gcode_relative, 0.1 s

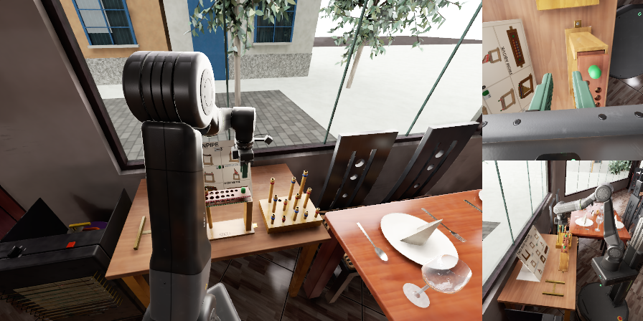R 405 -352 286, 0 1 -100, -94 35 0, 26. Base. Camera -94 -46 766, 70 -41 -59, -51 -86 0

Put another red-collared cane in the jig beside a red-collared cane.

G91 G1 X-2.6 Y-22.3 Z-2.7
